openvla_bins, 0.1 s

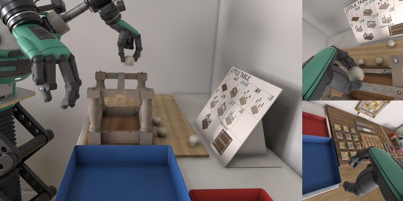R -177 -5 551, -3 96 28, 83 18 -53, 42, tips 16 19 124, 24 75 126, 7 75 126, -10 40 66, -21 39 60. L -76 -151 1034, -3 96 27, -81 13 -58, 32, tips 16 -21 125, 21 -69 126, 3 -68 126, -10 -40 66, -22 -39 60. Base. Camera 459, 4 -96 -27

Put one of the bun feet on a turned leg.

128 128 128 128 128 128 112 128 128 128 128 128 128 128 128 128 128 128 128 128 128 128 115 134 116 128 137 130 47 128 128 128 128 128 128 128 128 128 128 128 128 128 128 128 128 128 128
